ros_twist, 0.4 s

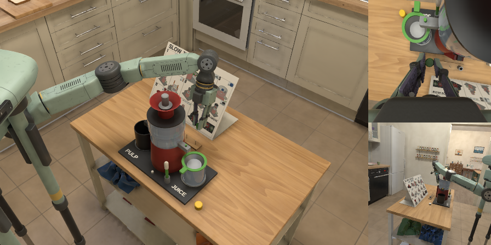R 411 -624 206, -27 7 -96, 43 90 -5, 19. Base. Camera -506 -743 1100, 71 14 -70, 18 -98 -1

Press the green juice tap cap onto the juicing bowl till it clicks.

twist: {linear: {x: -0.070, y: 0.002, z: 0.028}, angular: {x: 0.03, y: -0.11, z: -0.71}}
gripper: {position: 0.011}
cmd_vel: {linear: {x: 0.000, y: 0.000}, angular: {z: 0.000}}
